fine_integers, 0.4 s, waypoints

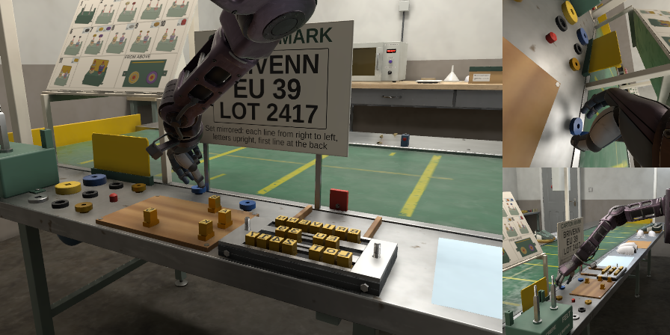R 566 111 24, 40 -18 -90, 43 90 1, 38, tips 13 14 105, 20 64 105, 5 64 105, -8 34 56, -18 32 50. Base. Camera -54 -371 242, 84 48 -24, 49 -87 -1
56571,11142,2352,5949,26305,-1259,3778,1255,1386,10470,2025,6422,10513,508,6427,10518,-826,3354,5594,-1756,3241,5037,0,0,0

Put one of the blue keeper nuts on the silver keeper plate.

57291,11189,1704,5983,26299,-1261,3781,1303,1453,10433,2055,6323,10555,508,6444,10523,-915,3359,5548,-1807,3240,5018,-9,35,-1
